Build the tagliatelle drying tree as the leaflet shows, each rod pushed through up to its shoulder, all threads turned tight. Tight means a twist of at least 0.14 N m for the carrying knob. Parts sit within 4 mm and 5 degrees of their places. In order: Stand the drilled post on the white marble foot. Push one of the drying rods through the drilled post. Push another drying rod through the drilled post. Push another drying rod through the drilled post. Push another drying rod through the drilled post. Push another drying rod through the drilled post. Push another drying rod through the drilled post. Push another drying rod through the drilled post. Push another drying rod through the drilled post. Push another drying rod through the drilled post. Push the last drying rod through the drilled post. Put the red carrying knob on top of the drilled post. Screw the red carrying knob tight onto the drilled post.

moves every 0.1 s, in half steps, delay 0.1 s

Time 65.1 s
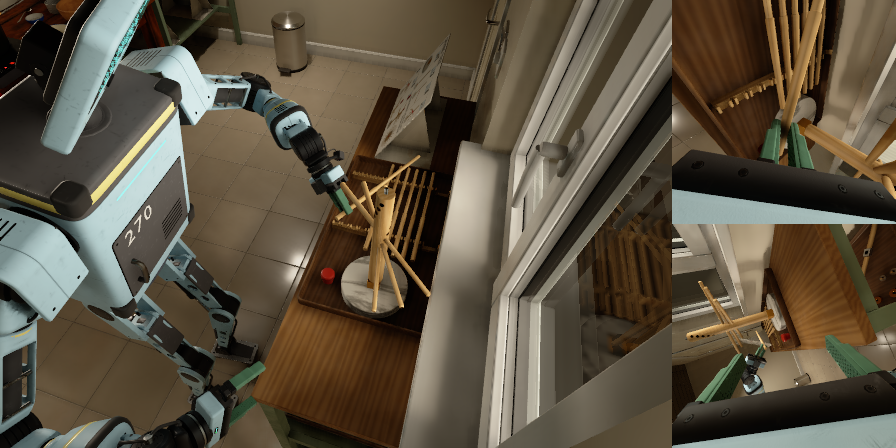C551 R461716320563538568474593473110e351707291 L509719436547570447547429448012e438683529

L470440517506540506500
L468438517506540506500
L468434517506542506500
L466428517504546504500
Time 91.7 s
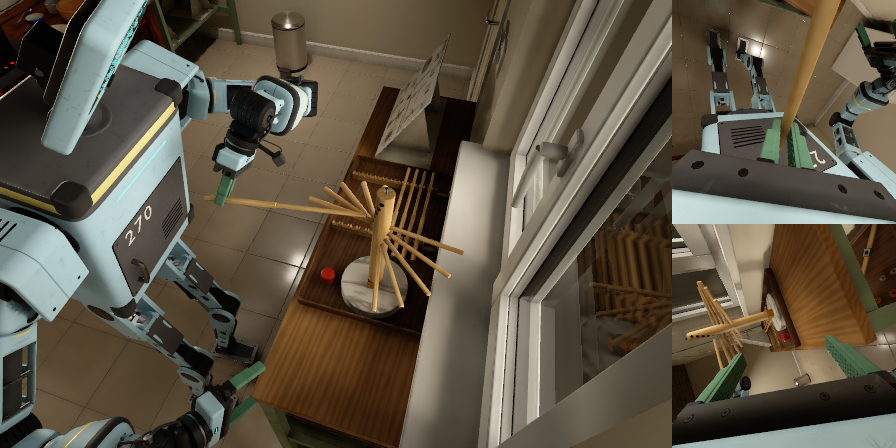C551 R461716320563538568474593473110e351707291 L437673404459581458488449415012e478666493

hold
hold
L506498500500502502500
L512498500
L516498498
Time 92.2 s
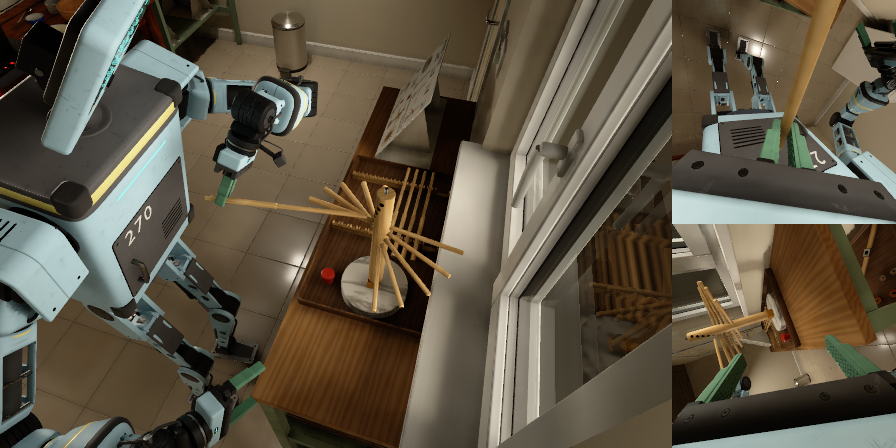C551 R461716320563538568474593473110e351707291 L438673404458580458487449415012e478666493

L518498498
L518500496
L518500496500500500500
L516500496
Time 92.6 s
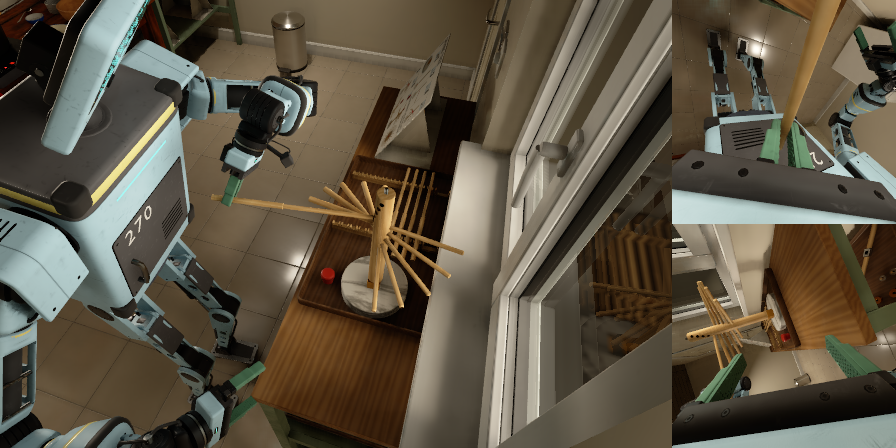C551 R461716320563538568474593473110e351707291 L442673404457580458487449415012e478666493

L514500498
L508500500
hold
hold
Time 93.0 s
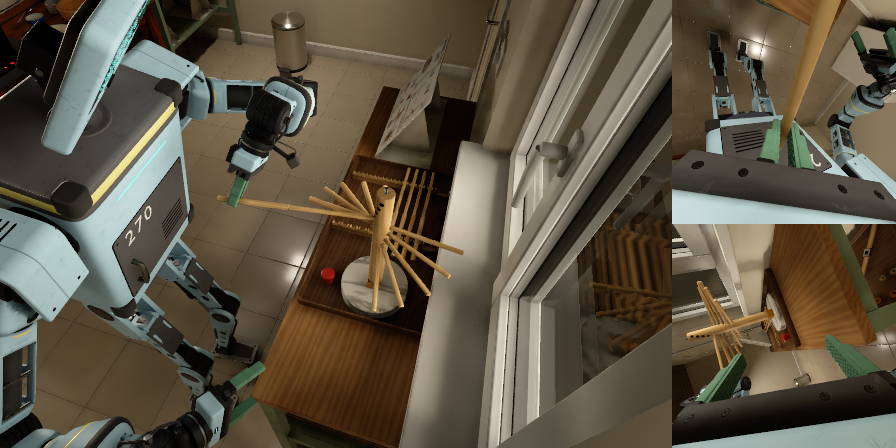C551 R461716320563538568474593473110e351707291 L444673403457580458487449415012e478666493

L510502498
L522502497
L536502493
L550500491
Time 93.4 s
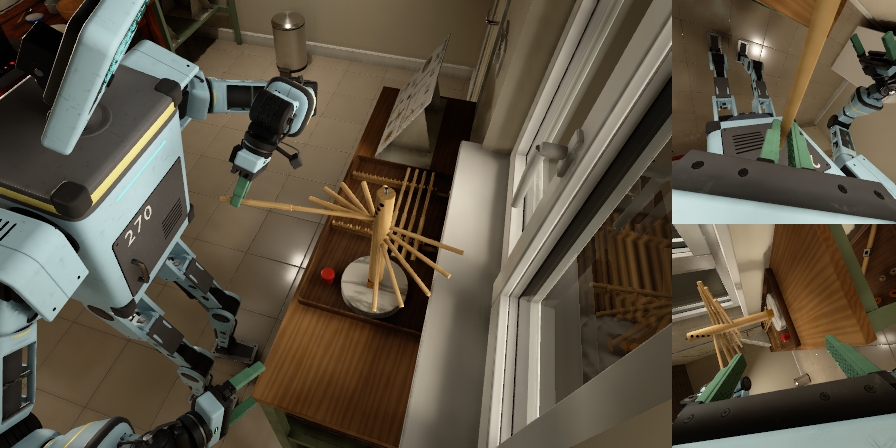C551 R461716320563538568474593473110e351707291 L447673403457580459487449415012e478666493

L560500491
L564502491
L562502489
L562502489
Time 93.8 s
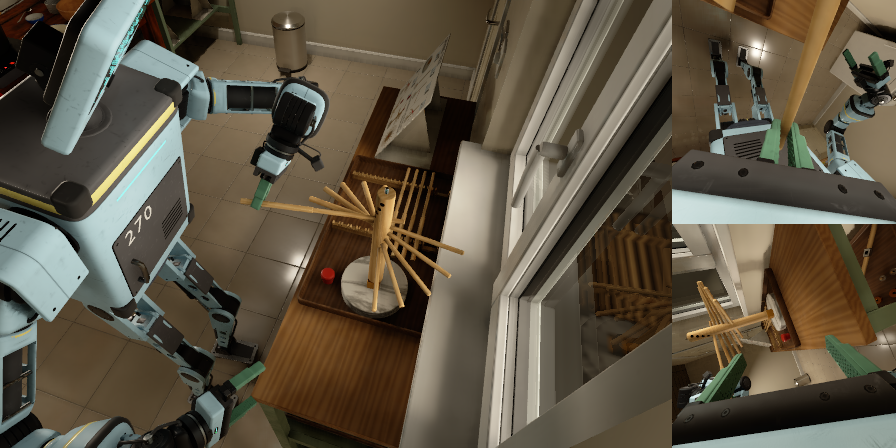C551 R461716320563538568474593473110e351707291 L459673401457580458487449415012e478666492

L564502489
L562502489
L560502489
L558502491
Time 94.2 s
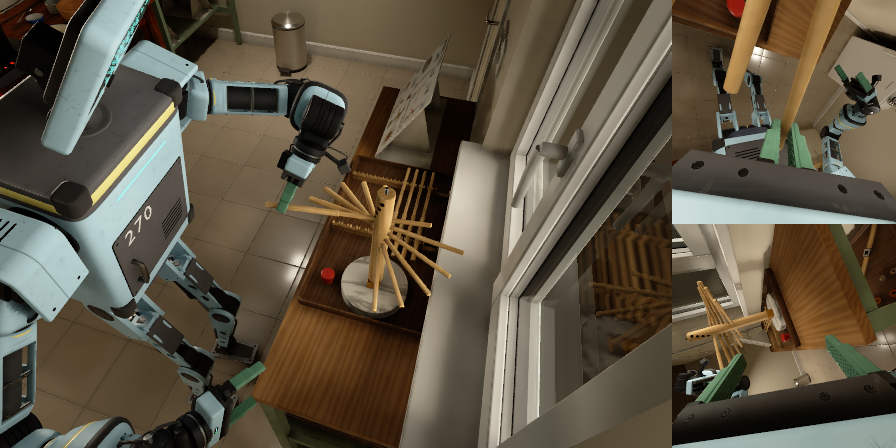C551 R461716320563538568474593473110e351707291 L473674399457580459487449415012e480665488

L554502491
L548502493
L542502493
L534502495
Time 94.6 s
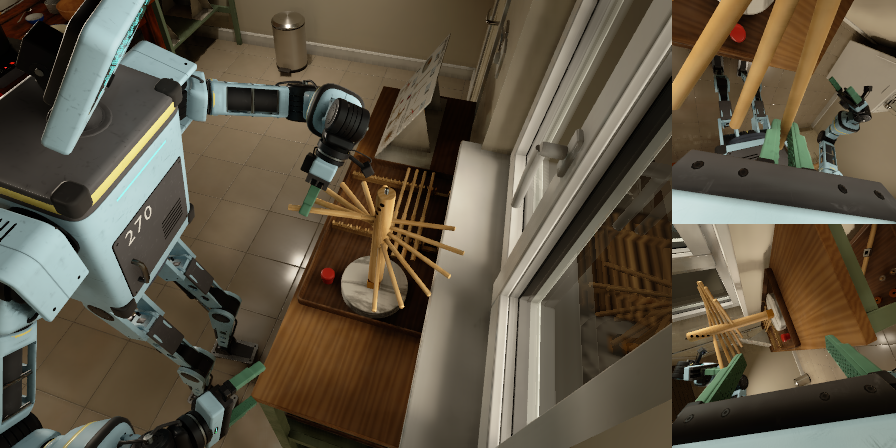C551 R461716320563538568474593473110e351707291 L485674397458580459487449415012e481664484

L526500495
L522500497
L516500498
L508500498
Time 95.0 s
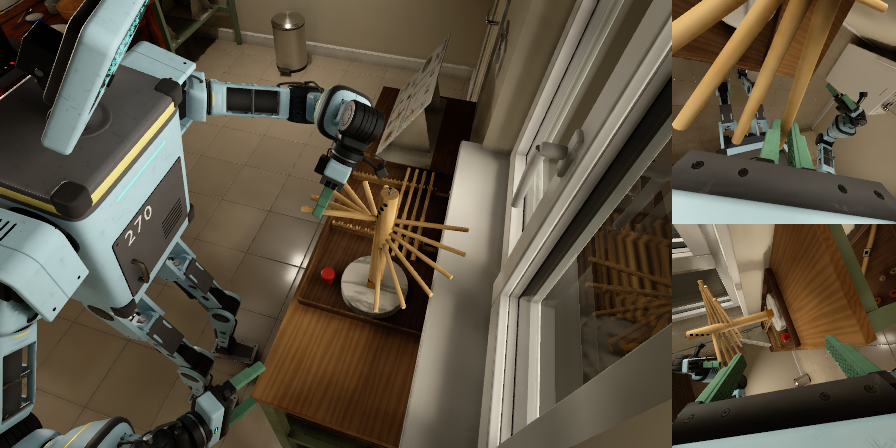C551 R461716320563538568474593473110e351707291 L492674396458581459487449415012e482663481

hold
L502502500
hold
hold
L496500502
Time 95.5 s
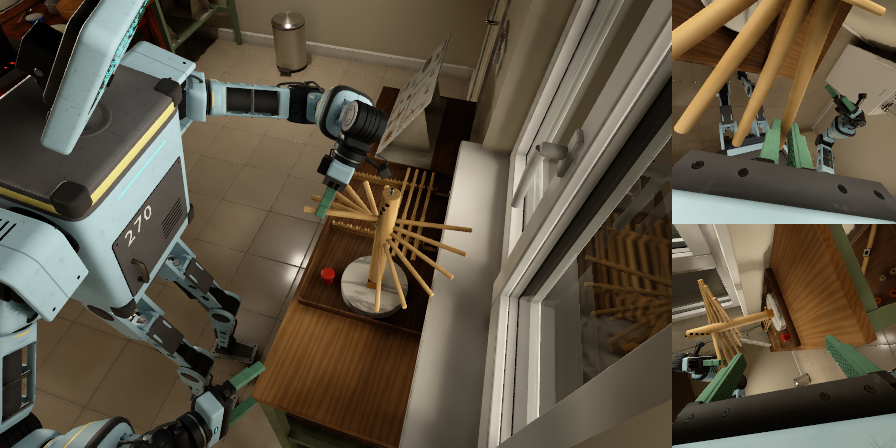C551 R461716320563538568474593473110e351707291 L493674396458581459487449415012e482662480

L490500502
L490500502
L492500502
hold
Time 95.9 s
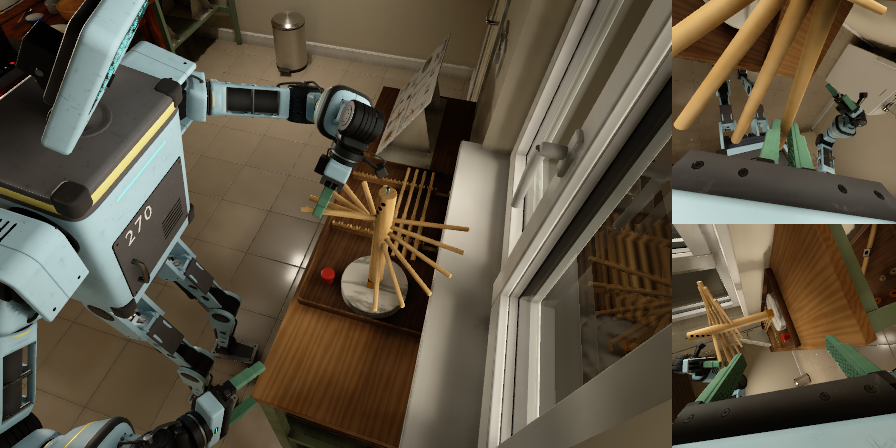C551 R461716320563538568474593473110e351707291 L491674396458581459487449415012e482663481

L498500500500502502510
L500500500
hold
hold
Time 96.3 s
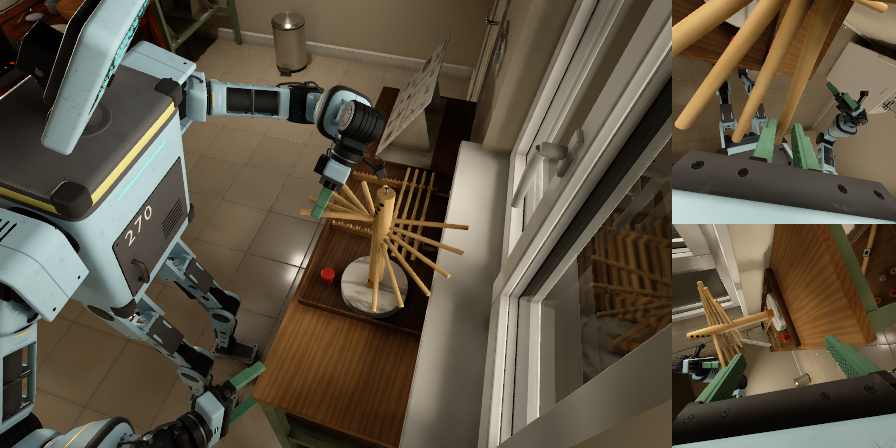C551 R461716320563538568474593473110e351707291 L491674396457580459487449415022e482663481

L500498500
L506488506
L510476514500496498500
L491472526502486496500
L469474535504474494495
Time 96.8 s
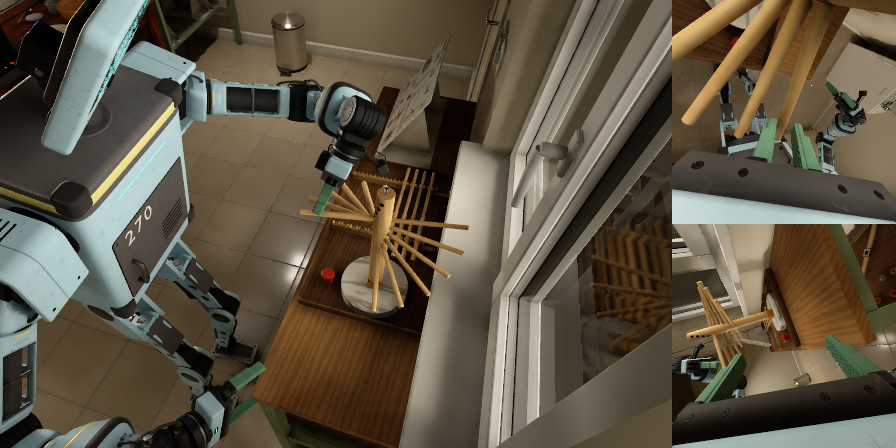C551 R461716320563538568474593473110e351707291 L492672398458581458488449415022e482662482

L457486547510464490500
L457498557516460486500e476480579
L465512563522460487500
L472522567526460489500
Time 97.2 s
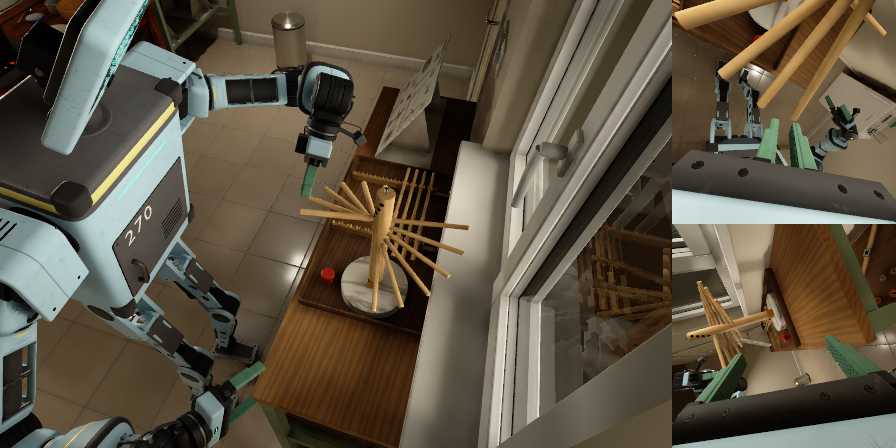C551 R461716320563538568474593473110e351707291 L484668408475586456506456410017e478659497

L480530570528460491500
L486538572528458493500
L494548576526456495500
L504556578524458497500
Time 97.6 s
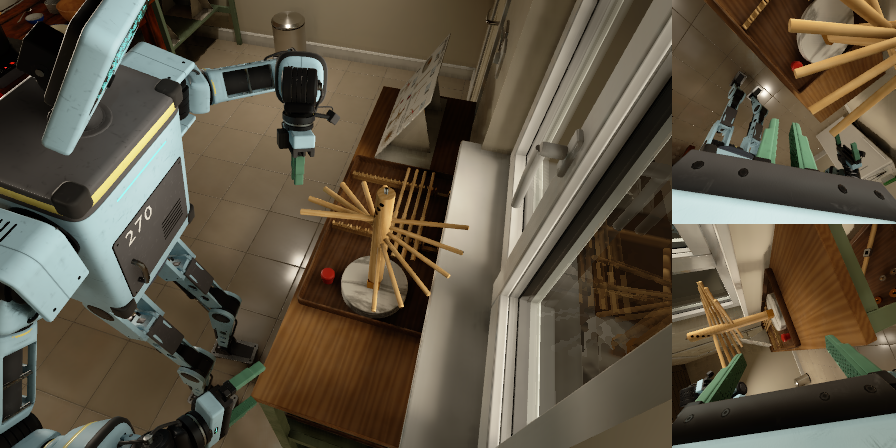C551 R461716320563537568474593473110e351707291 L479675423494595470532474409017e472655509

L516566578518458496500
L526574575510460496500
L537580563498466496500
L549580549488470494500
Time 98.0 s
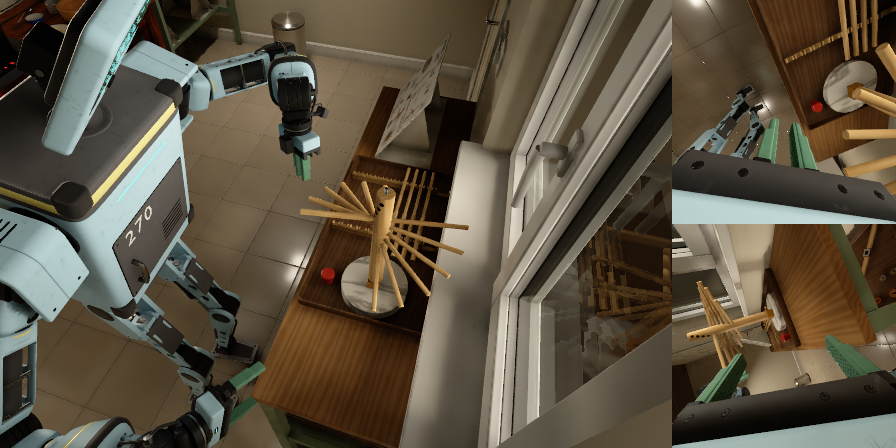C551 R461716320563538568474593473110e351707291 L482689440504598483559484421017e462656522

L557578535480476492500
L560572521474482487500
L564568509472486485500
L568564498470488481500
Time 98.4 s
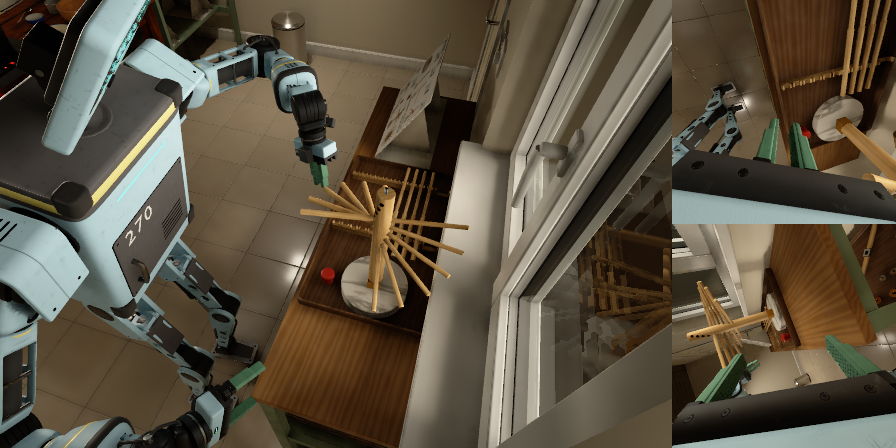C551 R461716320563538568474593473110e351707291 L493707448514595471572470437017e449658532

L572560488468490479500
L577558478469490477500
L583556466471488477500e514540478
L589556454473486477500e525552465
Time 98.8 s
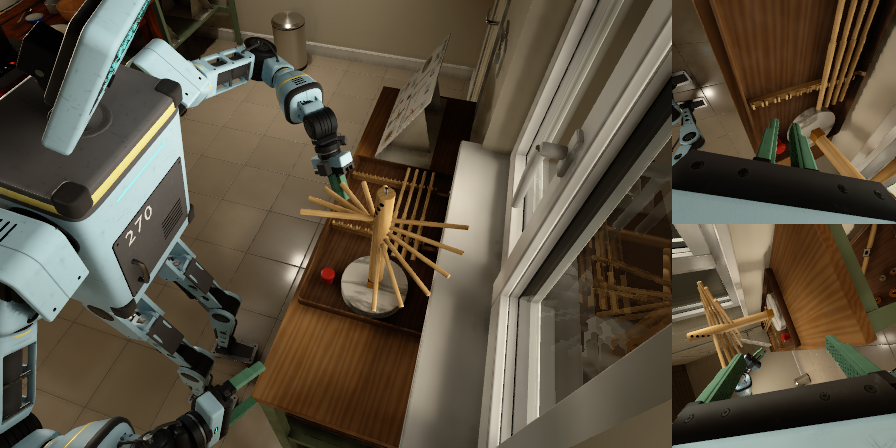C551 R461716320563538568474593473110e351707291 L509720446529583453571448452017e446662533

L589548444477484477500e531564453
L581542436482482482500
L565528437488484488500
L547516447492486492500
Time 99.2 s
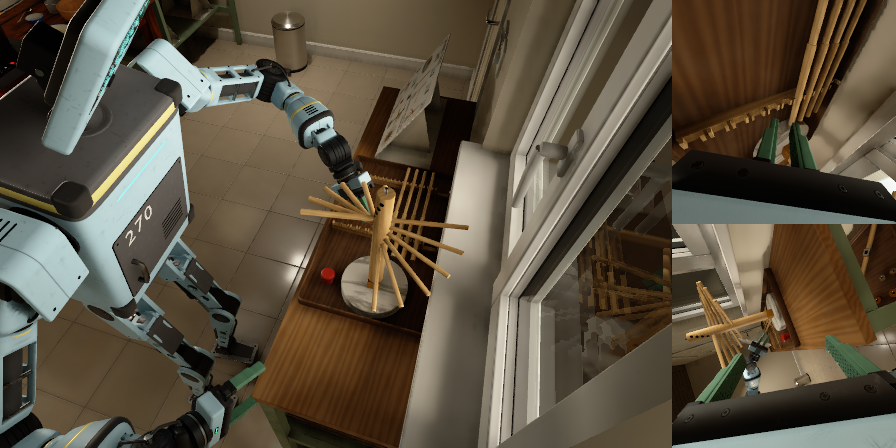C551 R461716321563538568474593473110e351707291 L527731435547569445566431471017e453676523

L531512461496490496500
L517506472498494498500
L508500486498496498500
hold
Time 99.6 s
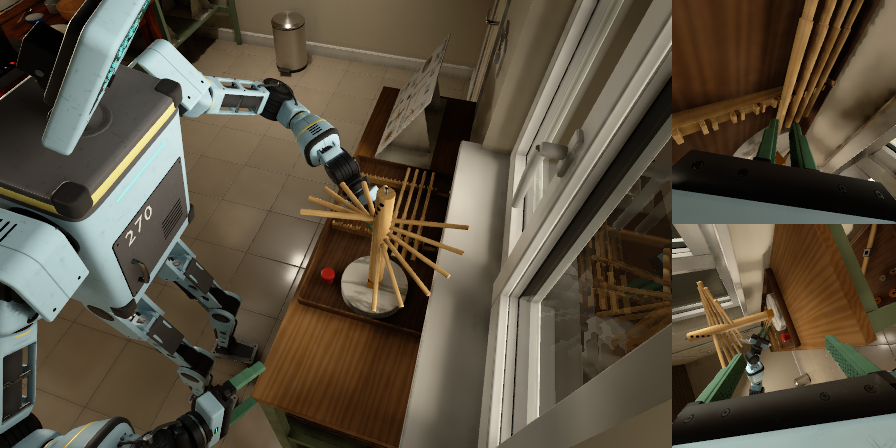C551 R461716320563538568474593473110e351707291 L534734427553565446566428478017e456683515

hold
L502508496
L504516492
L508524490
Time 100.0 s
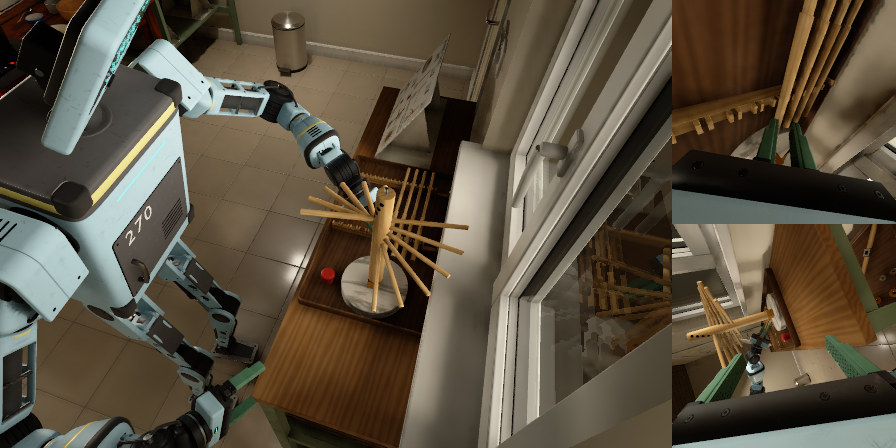C551 R461716320563538568474593473110e351707291 L535735426554565446566428479017e456684514

L512526490
L512522488
L510516486
L508512490
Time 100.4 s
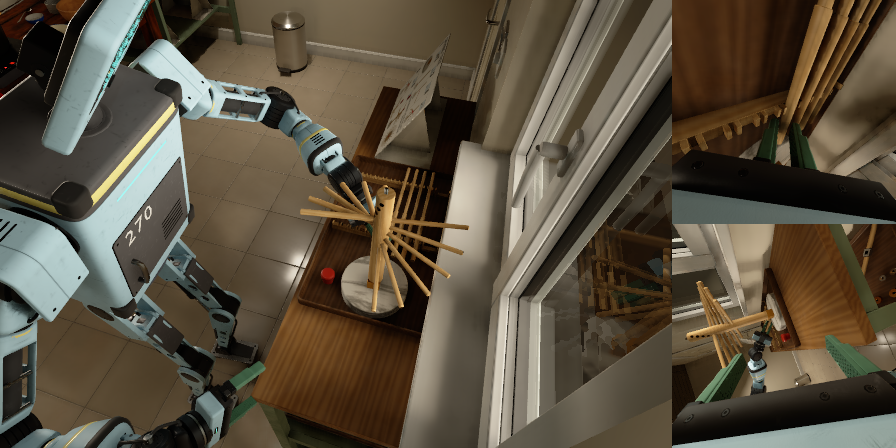C551 R461716320563538568474593473110e351707291 L537740424554565446566428479017e457687510

L506506496
L502502498
L500500500502500500483
hold
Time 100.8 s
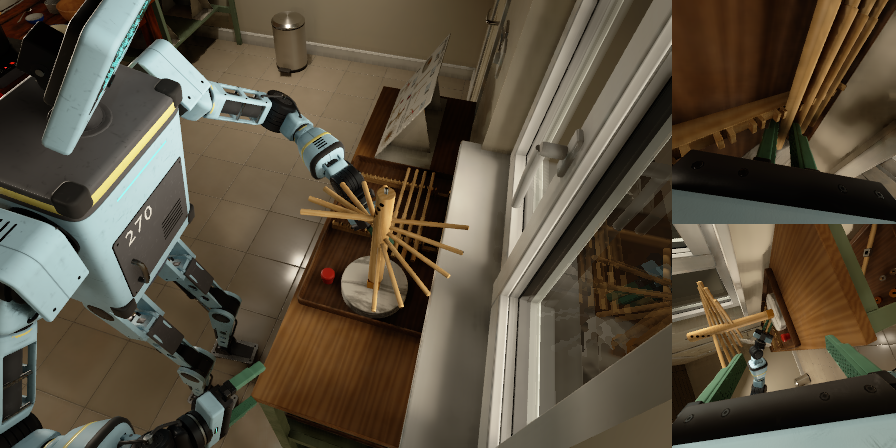C551 R461716320563538568474593473110e351707291 L538742422554565446566428479017e458688508

hold
hold
hold
L500490500
L498480502500502500500
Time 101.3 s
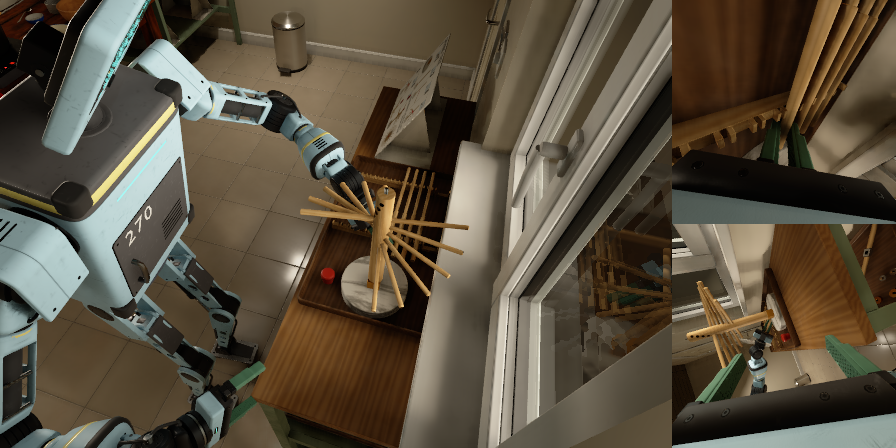C551 R461716320563538568474593473110e351707291 L538742422554565446566428478012e458688508

L490478510502506502500
L478482521502512504500e501464530
L455480529502520508500
L433476532502524512500
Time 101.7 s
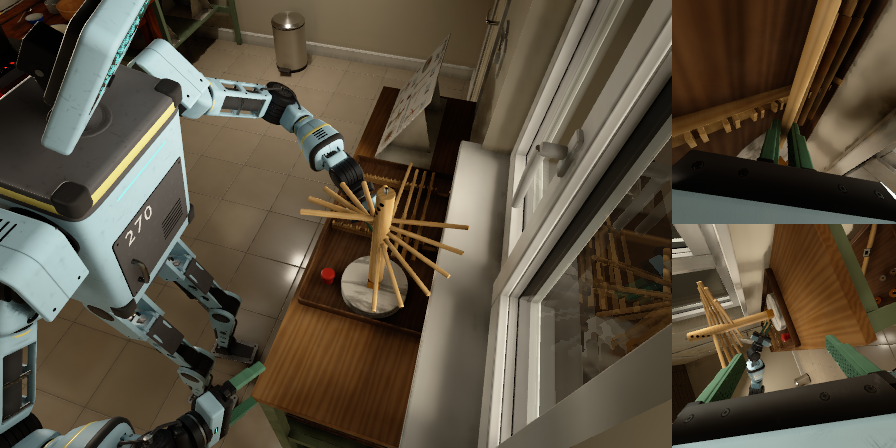C551 R461716320563538568474593473110e351707291 L534737425549567444566430473012e458684512

L421468530500526516500
L415456524498528518500
L414444518496528518500
L414436512496528518500
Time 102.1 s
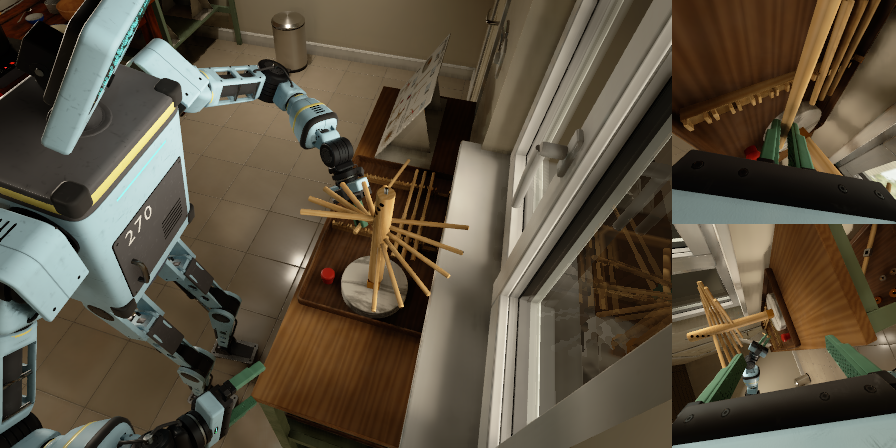C551 R461716320563538568474593473110e351707291 L517729432529571436567437461012e454673524

L416430504496528520500
L416420498495528522500
L418416494498526520500
L422410488498524518500
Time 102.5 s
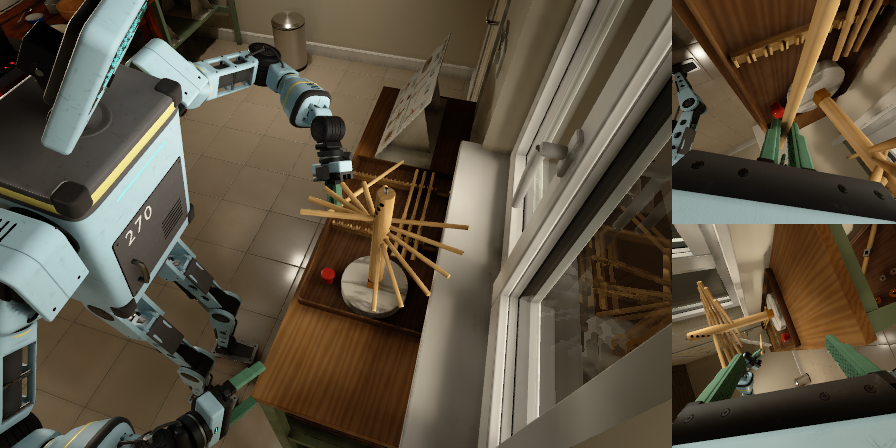C551 R461716320563537568474593473110e351707291 L499713433506571430567445449012e449664531

L424408480500524518500e506470504
L429408476502522516500
L433408470504520514500
L435408465506520512500
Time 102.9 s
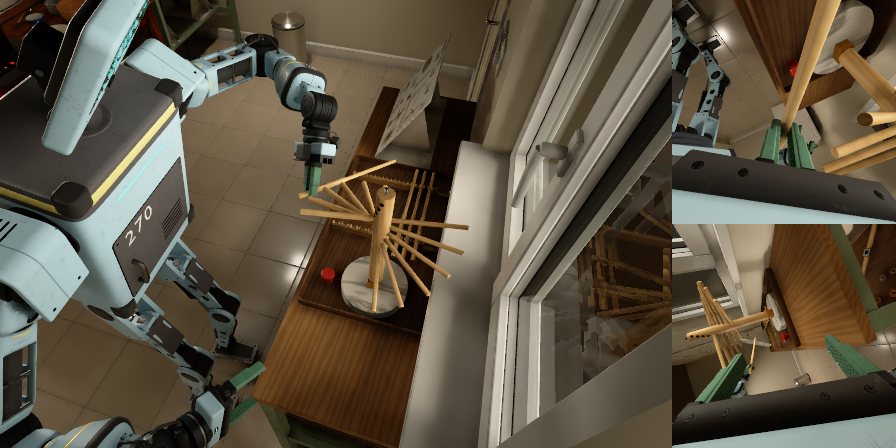C551 R461716320563538568474593473110e351707291 L483693429486571431564453439012e449658532

L439408461510520508500
L441410455512520504500
L445416449514518500500
L445422443514518498500
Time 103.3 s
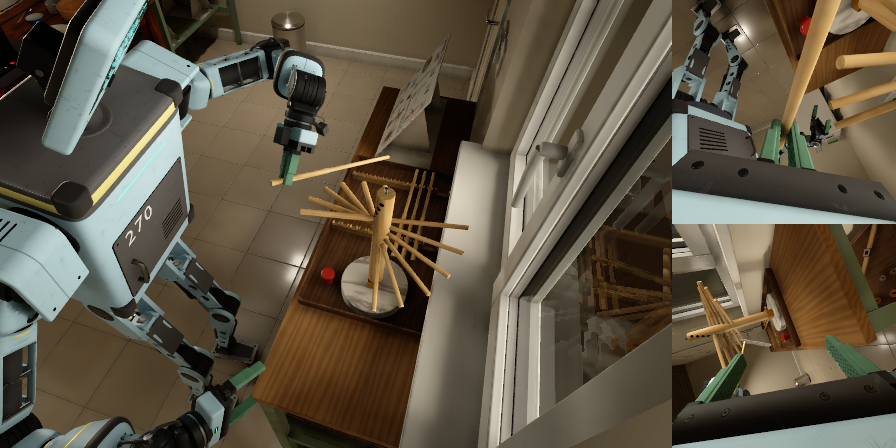C551 R461716320563538568474593473110e351707291 L470673420473576440556462426012e459656525

L445432439516518494500e574462408
L443444435516518490500e570450396
L440460429516520488500
L438480423516520488500
